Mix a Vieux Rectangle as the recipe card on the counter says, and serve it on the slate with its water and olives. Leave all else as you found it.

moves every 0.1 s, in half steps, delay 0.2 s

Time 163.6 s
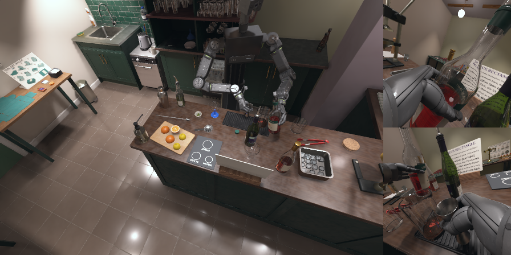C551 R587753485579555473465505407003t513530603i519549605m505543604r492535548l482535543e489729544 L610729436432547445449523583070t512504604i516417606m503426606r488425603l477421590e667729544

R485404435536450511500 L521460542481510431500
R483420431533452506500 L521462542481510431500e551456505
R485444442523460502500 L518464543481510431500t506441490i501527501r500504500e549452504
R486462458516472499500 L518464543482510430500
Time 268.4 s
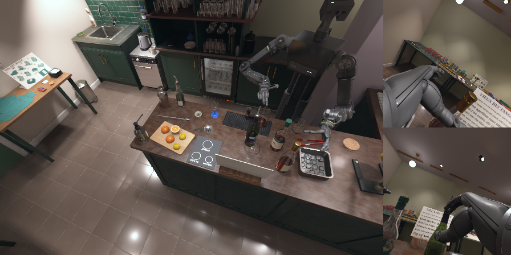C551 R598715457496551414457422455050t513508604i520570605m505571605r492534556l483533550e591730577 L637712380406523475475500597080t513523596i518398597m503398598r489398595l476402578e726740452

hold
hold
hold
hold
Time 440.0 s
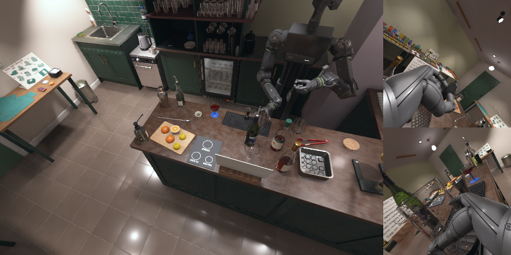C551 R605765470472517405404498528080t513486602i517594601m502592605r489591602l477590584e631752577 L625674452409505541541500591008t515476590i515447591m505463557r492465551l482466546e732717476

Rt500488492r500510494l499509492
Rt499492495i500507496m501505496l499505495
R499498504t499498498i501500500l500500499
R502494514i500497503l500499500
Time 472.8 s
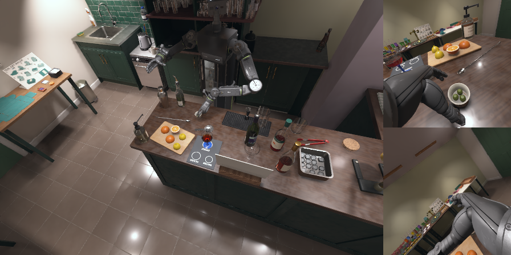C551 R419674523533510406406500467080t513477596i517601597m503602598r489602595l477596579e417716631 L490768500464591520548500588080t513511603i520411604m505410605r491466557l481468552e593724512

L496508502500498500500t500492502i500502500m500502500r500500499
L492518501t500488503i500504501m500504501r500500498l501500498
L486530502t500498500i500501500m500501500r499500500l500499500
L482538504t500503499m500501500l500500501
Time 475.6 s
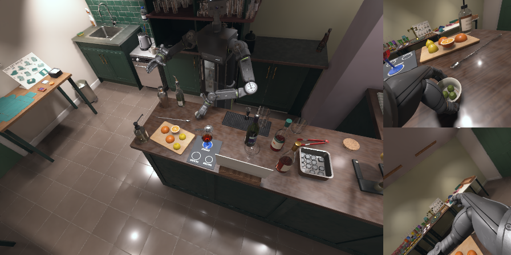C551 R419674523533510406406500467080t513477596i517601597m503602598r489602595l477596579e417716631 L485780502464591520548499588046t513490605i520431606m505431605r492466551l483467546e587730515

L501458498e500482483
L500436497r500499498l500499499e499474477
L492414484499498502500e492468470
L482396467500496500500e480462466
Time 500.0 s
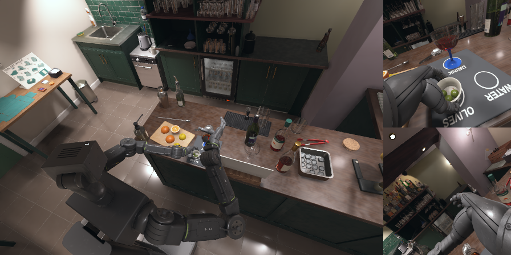C551 R505674392457510590590500543080t513478597i518601597m503602598r489602595l477596580e519716284 L478778406538591486468500405046t513490605i520431605m505431606r491464547l482465543e380719390

Rt501509504i501491504m502491505r502447460l506440478
Rt499506502m501494503l505461461
Ri500498501r502493480l503486470
Rr500499495l500499486
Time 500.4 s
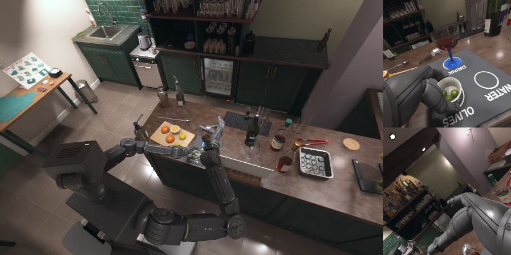C551 R505674392457510590590500543080t514488603i520590604m505592604r491536570l481537573e519716284 L478778406538591486468500405046t513490605i520431605m505431606r491464547l482465543e380719390

Rr500500495l500500496
hold
hold
hold
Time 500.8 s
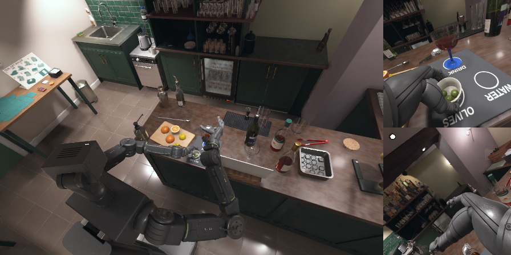C551 R505674392457510590590500543080t512489603i520589604m505590605r492534557l482532551e519716284 L478778406538591486468500405046t513490605i520431605m505431606r491464547l482465543e380719390

Lt500488499i499506500m500505499
Lt500495500i499503500m500502500
Lt500501500i500499500m500499500
Lt500501500
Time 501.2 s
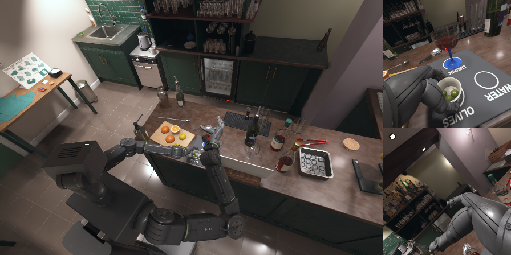C551 R505674392457510590590500543080t512489603i520589604m505590605r492534556l482532551e519716284 L478778406538591486468500405046t513490605i520431605m505431606r491464547l482465543e380719390

Lt500502500i500498500m500498500
Lt500502500i500498500m500498500
Lt500504500i500496500m500496500
Lt500509500i500491500m500491500r500500501l500501501
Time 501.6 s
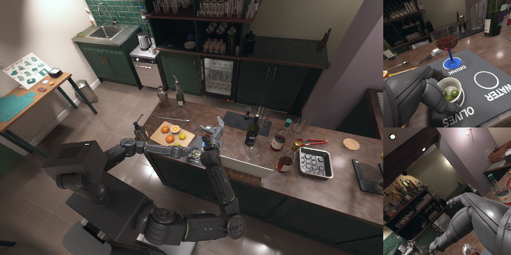C551 R505674392457510590590500543080t512489603i520589604m505590605r492534556l482532551e519716284 L478778406538591486468500405050t513492605i520429605m505429606r491464547l482465543e380719390

Lt500513500i500487500m500487500r500502505l500502505
Lt500511500r500501504l500501503
Lm500494499
Lr500502503l501500501
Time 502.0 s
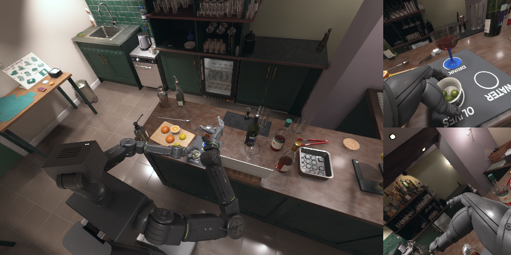C551 R505674392457510590590500543080t512489603i520589604m505590605r492534556l482532551e519716284 L478778406538591486468500405073t513503605i520417605m505418606r492465550l482467546e380719390

L496498499r500502503
L493490500l500500501
L488476503l500500501
L478452506498500499500r500499501l500500501
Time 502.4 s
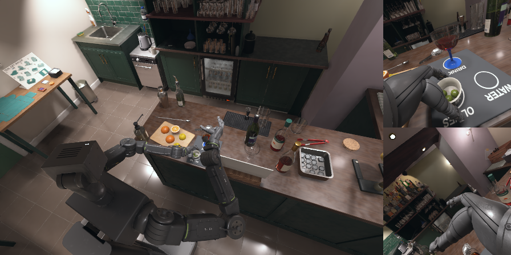C551 R505674392457510590590500543080t512489603i520589604m505590605r492534556l482532551e519716284 L478778406538591486468500405079t513507604i520415605m505415605r492467554l482467547e379719390

L470430510500500497500l500500501
L457404515497498490500r500499501l500500501e443460535
L446386520495498484500l500500501e424454536
L436370527490496476500e408450535
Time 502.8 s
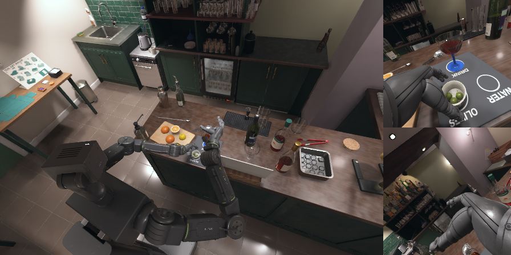C551 R505674392457510590590500543080t512489603i520589604m505590605r492534556l482532551e519716284 L475770407539591486468500405079t513507604i520415605m505415605r492467555l482467548e373715394

L430364528490496473500l501500501e400450529
L428360532490494470500e396450521
L426360530489494467500e397452512
L426360530489494465500e396454504
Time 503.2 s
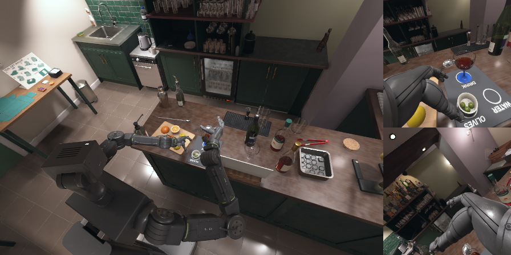C551 R505674392457510590590500543080t512489603i520589604m505590605r492534556l482532551e519716284 L465749411551584483470499405079t513507604i520415605m505415605r492466555l482467549e357707399

L427360529490494463500e401454497
L426360528491494461500e401456490
L426362528492492460500e406458483
L424364526493492458500e408460477
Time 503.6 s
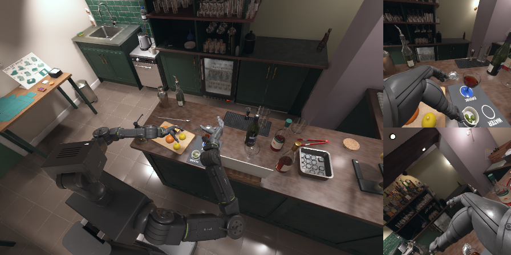C551 R505674392457510590590500543080t512489603i520589604m505590605r492534556l482532551e519716284 L454725417567571481474499404079t513507604i520415605m505415605r492466555l482467550e340699400

L424364526495492456500
L422366525495494456500
L422366525494494454500
L424372524496494455500
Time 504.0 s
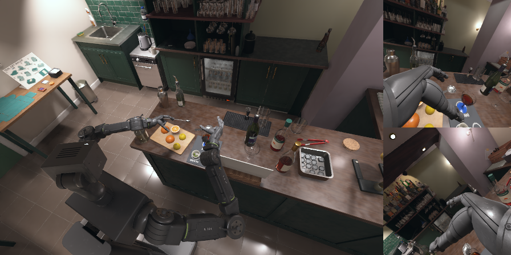C551 R505674392457510590590500543080t512489603i520589604m505590605r492534556l482532551e519716284 L442702422583552482478501402079t513507604i520415605m505415605r492466555l482467550e325693396

L429382520496494458500
L442406515496494465500
L457432511496496475500
L476460505499498484500
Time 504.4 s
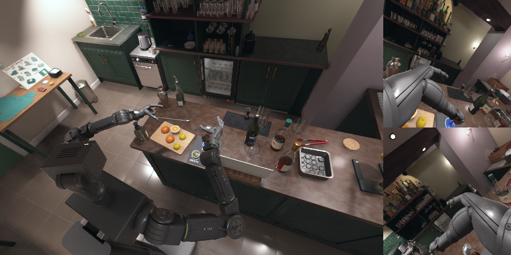C551 R504674392457510590590500543080t512489603i520589604m505590605r492534556l482532551e519716284 L430680426594530484482503402079t513507604i520415605m505415605r492466555l482467550e314688390

L489480502
hold
hold
hold
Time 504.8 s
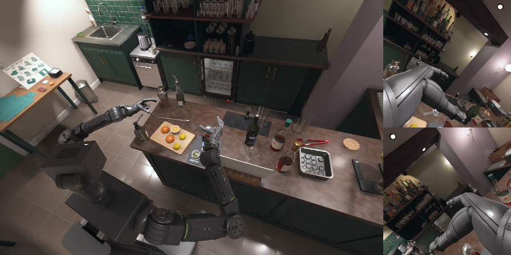C551 R504674392457510590590500543080t512489603i520589604m505590605r492534556l482532551e519716284 L426673428597521485484503401079t513507604i520415605m505415605r492466555l482467550e311687388

hold
hold
L501500496
L504500495
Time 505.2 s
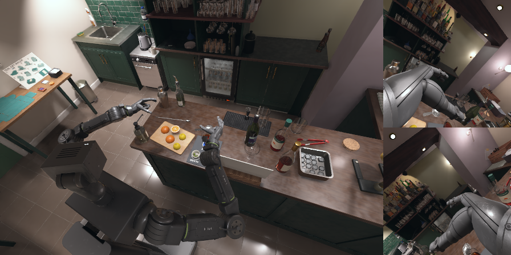C551 R504674392457510590590500543080t512489603i520589604m505590605r492534556l482532551e519716284 L426673428597521485484503401079t513507604i520415605m505415605r492466555l482467550e311687388

hold
hold
hold
hold
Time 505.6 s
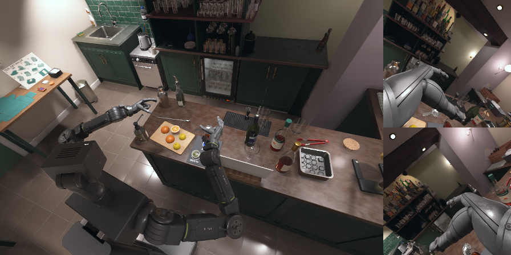C551 R504674392457510590590500543080t512489603i520589604m505590605r492534556l482532551e519716284 L426673427597521485484503401079t513507604i520415605m505415605r492466555l482467550e312687388

hold
B501498500
B502493499
B504487498
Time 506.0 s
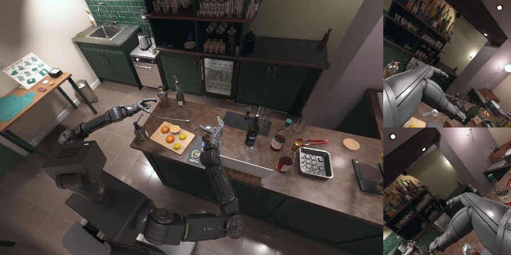C551 R504674392457510590590500543080t512489603i520589604m505590605r492534556l482532551e519716284 L426673427597521485484503401079t513507604i520415605m505415605r492466555l482467550e312687388

B506480497
B508473496
B510466496
B512461495
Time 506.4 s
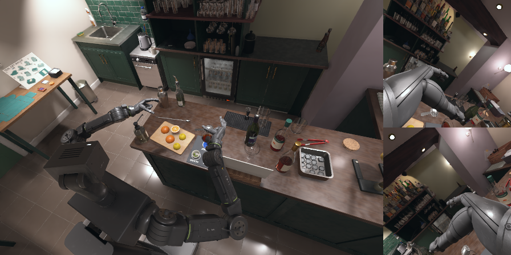C551 R511674390458510590591500542080t512489603i520589604m505590605r492534556l482532551e527716281 L433673426597521484483503401079t513507604i520415605m505415605r492466555l482467550e321687388

B514456494
B515451493
B516446493
B517441492
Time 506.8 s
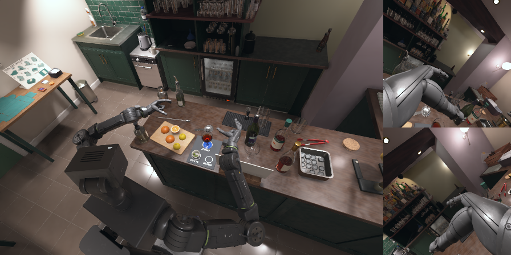C551 R531674385459510591591500541080t512489603i520589604m505590605r492534556l482532551e546716276 L454673422596521483482503402079t513507604i520415605m505415605r492466555l482467550e342687385

L503498492500500500500 B518438491
B519436491
B520434491
B521432491
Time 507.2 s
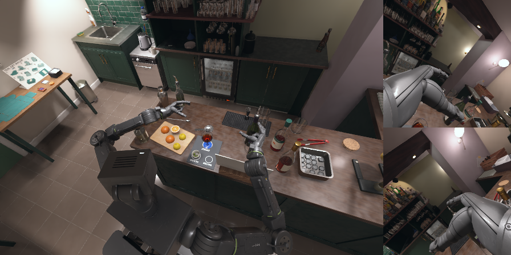C551 R559674376462510592592500539080t512489603i520589604m505590605r492534556l482532551e572716266 L483673415596521480479503402079t513507604i520415605m505415605r492466555l482467550e371687380

B521431491
B520431491
L501498496 B520431490
B520432490
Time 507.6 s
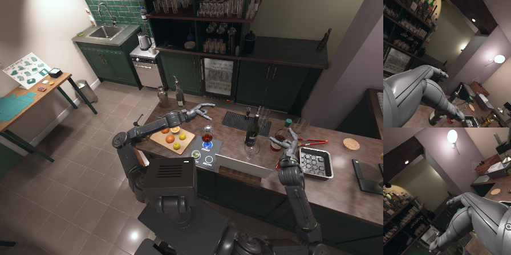C551 R591674365464510593593500536080t512489603i520589604m505590605r492534556l482532551e601716255 L516673406595521478477503403079t513507604i520415605m505415605r492466555l482467550e403687374

B520435491
B519438492
B517441492
B516444492
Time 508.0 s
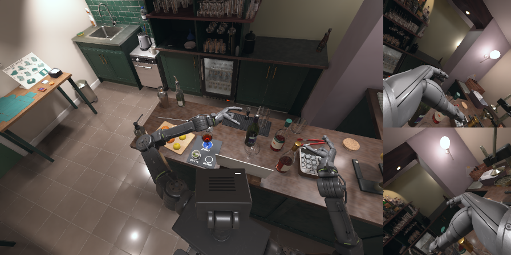C551 R623674353467510594594500534080t512489603i520589604m505590605r492534556l482532551e629716243 L549673396595521475474503404079t513507604i520415605m505415605r492466555l482467550e434687368

B515449493
B514454494
B513459495
B511465495
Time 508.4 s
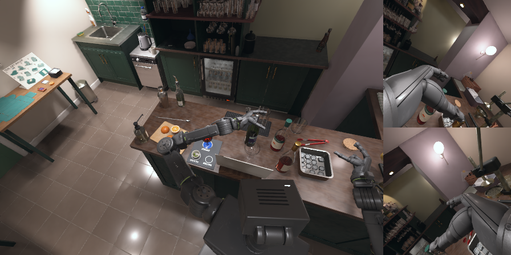C551 R648674343469510594595500532080t512489603i520589604m505590605r492534556l482532551e651716233 L575673387594521473472503404079t513507604i520415605m505415605r492466555l482467550e458687362

B509471496
B507477497
B505484498
B502491499
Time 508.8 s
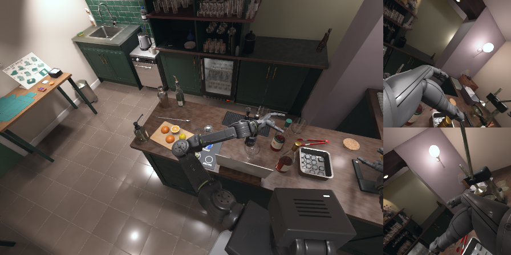C551 R664675336470510595595500530080t512489603i520589604m505590605r492534556l482532551e663716228 L591673382594521472470503405079t513507604i520415605m505415605r492466555l482467550e473687359

hold
hold
hold
hold
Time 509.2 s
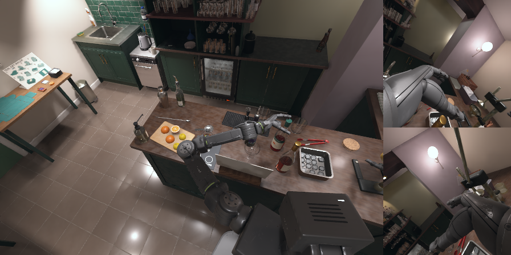C551 R667674335470510595595500530080t512489603i520589604m505590605r492534556l482532551e666716226 L594673380594521472470503405079t513507604i520415605m505415605r492466555l482467550e475687358

hold
hold
hold
hold
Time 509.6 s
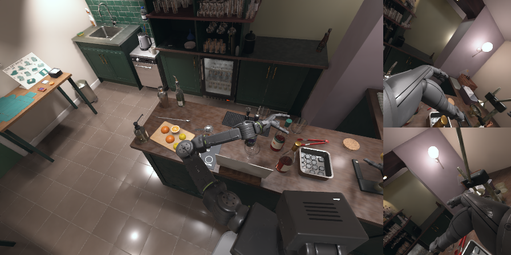C551 R666674335470510595595500530080t512489603i520589604m505590605r492534556l482532551e665716227 L594673381594521471470503405079t513507604i520415605m505415605r492466555l482467550e475687358

hold
hold
hold
hold
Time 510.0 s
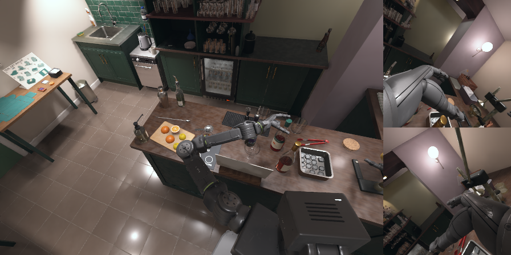C551 R666674335470510595595500530080t512489603i520589604m505590605r492534556l482532551e665716226 L594673381594521472470503405079t513507604i520415605m505415605r492466555l482467550e475687358

hold
hold
hold
hold
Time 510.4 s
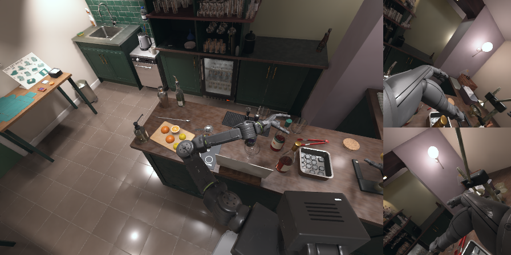C551 R667674335470510595595500530080t512489603i520589604m505590605r492534556l482532551e665716227 L594673381594521472470503405079t513507604i520415605m505415605r492466555l482467550e475687358

hold
hold
hold
hold
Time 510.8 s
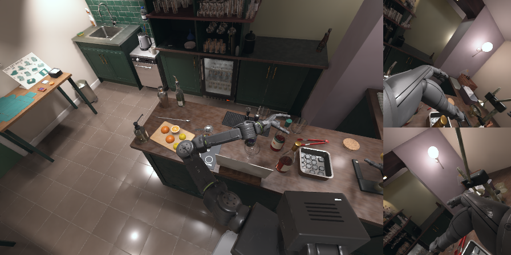C551 R666674335470510595595500530080t512489603i520589604m505590605r492534556l482532551e665716227 L594673381594521472470503405079t513507604i520415605m505415605r492466555l482467550e475687358

hold
hold
hold
hold
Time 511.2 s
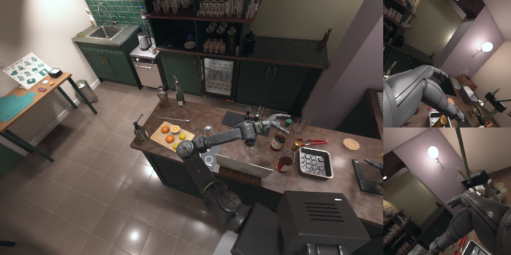C551 R667674335470510595595500530080t512489603i520589604m505590605r492534556l482532551e665716227 L594673381594521472470503405079t513507604i520415605m505415605r492466555l482467550e475687358

hold
hold
R505508494497504500500t500508502i500495501m500495500
R515522489496508499500
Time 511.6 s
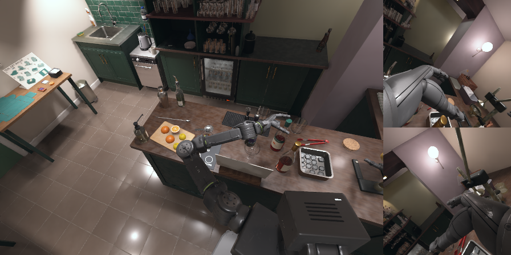C551 R666674335470510595595500530080t512489603i520589604m505590605r492534556l482532551e665716227 L594673381594521472470503405079t513507604i520415605m505415605r492466555l482467550e475687358

R535548479488514499500i500494500m500495500
R554570470483522500500i500499500m500499500
R570590462477528501500t500511501i500496501m500495500r500500499l500501499
R581600457474532501500t501500500i500499500m500497500r500501500e491504451
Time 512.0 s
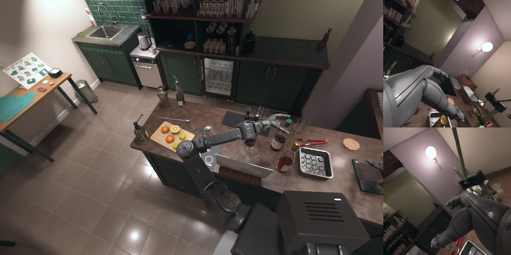C551 R670679333475514596597501525074t512497605i520582605m505585605r492534556l482532551e665717222 L594673381594521471470503405079t513507604i520415605m505415605r492466555l482467550e475687358

R587608455473532500500t500505501i500496501m500496501
R591608453472532502500t500495499i500501499m500500501r500500501
R592608451472532502500m500501500
R591608450473532503500m500501499
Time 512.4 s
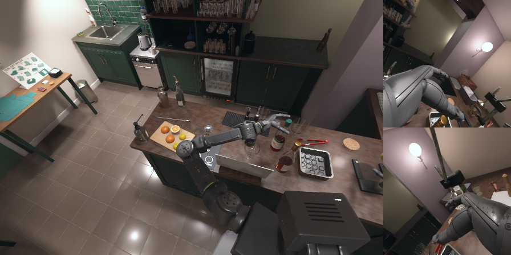C551 R684697326492527596600504507067t513501605i520580606m505581606r492534555l482533550e663718214 L594673381594521471470503405079t513507604i520415605m505415605r492466555l482467550e475687358

R590608447473530503500e492502477
R589608446475530504500e492502480
R587608445476528502500
R586608443476528502500
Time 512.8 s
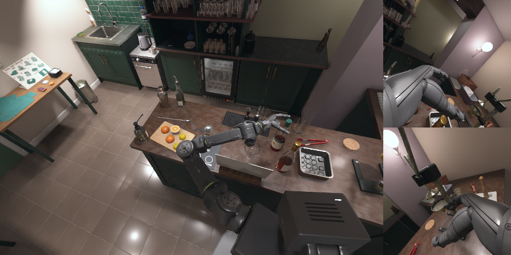C551 R700715318507542590599505489072t512497604i520582605m505582605r492534556l482533550e661718209 L594673381594521471470503405079t513507604i520415605m505415605r492466555l482467550e475687358

R584610442476528502500
R582610441478528504500
R579612439479528502500e490520510
R576612439479528502500e490522517
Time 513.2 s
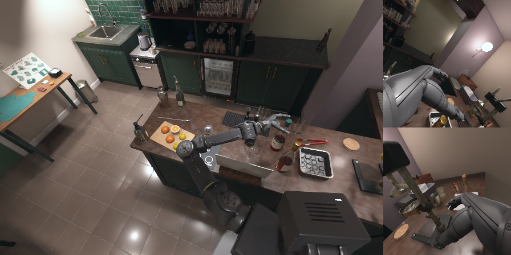C551 R716734308520554582596505473072t512497604i520582605m505582605r492534556l482533550e659720208 L594673381594521472470503405079t513507604i520415605m505415605r492466555l482467550e475687358

R572606441480526500500e491522523
R563596447483524503500e492524529
R547574460487518501500
R532550474492512501500
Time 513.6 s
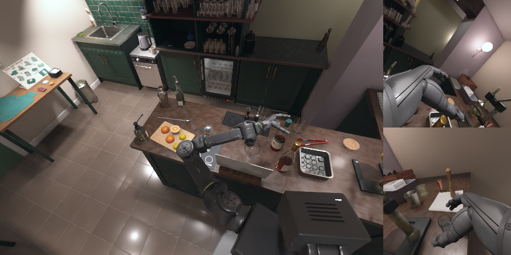C551 R729753298531563571591502459072t512497604i520582605m505582605r492534556l482533550e657724211 L594673381594521472470503405079t513507604i520415605m505415605r492466555l482467550e475687358

R516526485496508499500
hold
hold
hold
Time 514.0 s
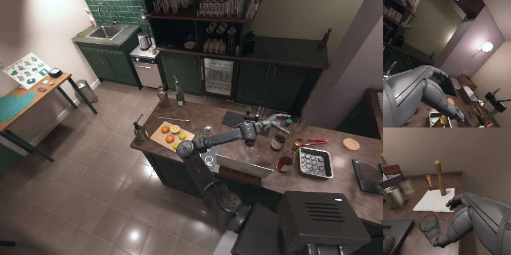C551 R735762293536567566588500452072t512497604i520582605m505582605r492534556l482533550e657726213 L594673381594521472470503405079t513507604i520415605m505415605r492466555l482467550e475687358

hold
hold
R500498500
hold
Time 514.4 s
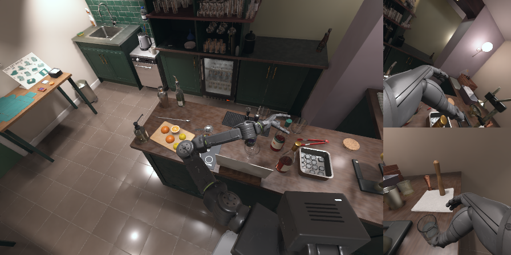C551 R735762293536567565588500452072t512497604i520582605m505582605r492534556l482533550e657726213 L594673381594521472470503405079t513507604i520415605m505415605r492466555l482467550e475687358

hold
hold
R496504512
R497510525499498502500
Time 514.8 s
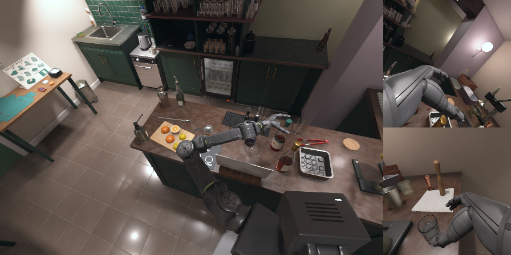C551 R735762293536567565588500452072t512497604i520582605m505582605r492534556l482533550e657726213 L594673381594521472470503405079t513507604i520415605m505415605r492466555l482467550e475687358

R501522536
R506530539
R512534538
R514532535t500504500i500495500m500497500
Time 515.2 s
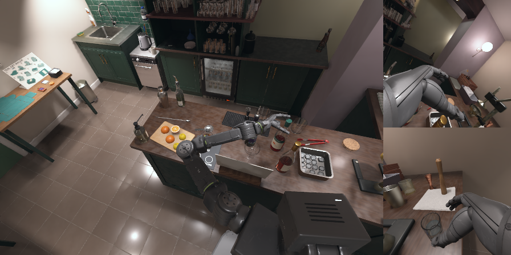C551 R735765297535567565588500452072t512497604i520582605m505582605r492534556l482533550e656728219 L594673381594521472470503405079t513507604i520415605m505415605r492466555l482467550e475687358

R514530532t500506500i500493500m500494500
R511526525t500506500i500493500
R507516515t500506500i500493500m500495500
R503506507t500506500i500493500m500495500
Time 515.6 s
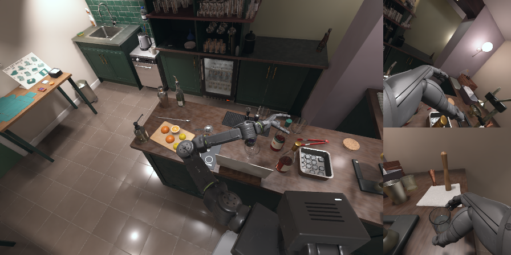C551 R738770304535567565588500453063t513502604i520576605m505578605r492534556l482533550e656730228 L594673381594521472470503405079t513507604i520415605m505415605r492466555l482467550e475687358

Rt500506500i500494500m500495500
Rt500505500i500494500m500495500
Rt500505500i500495500m500495500
Rt500505500i500495500m500495500
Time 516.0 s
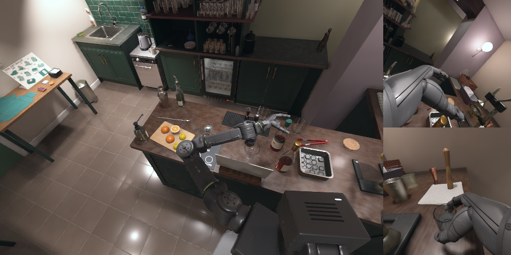C551 R739772305535567565588500452049t513508604i519569605m505572605r492534556l482533550e655730230 L594673381594521472470503405079t513507604i520415605m505415605r492466555l482467550e475687358

Rt500504500i500496500m500495500
Rt500504500i500501500m500495500
Rt501500500i500501500m500500501
Rt500505500i500498500m500499500r500500499
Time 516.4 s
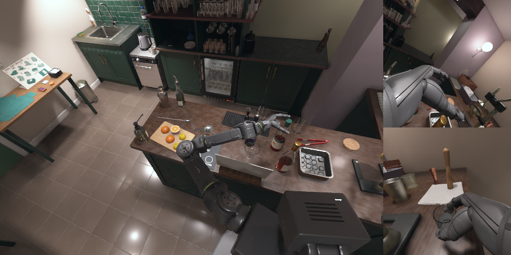C551 R739772305535567565588500452040t513512604i520564605m505567605r492534556l482533550e655730230 L594673381594521472470503405079t513507604i520415605m505415605r492466555l482467550e475687358

Rt501510499i500495500m500496499r500500497l501500498
Rt500512498i500494499m500495498
hold
Rt500512498i499493499m500493499r500500498l500500498
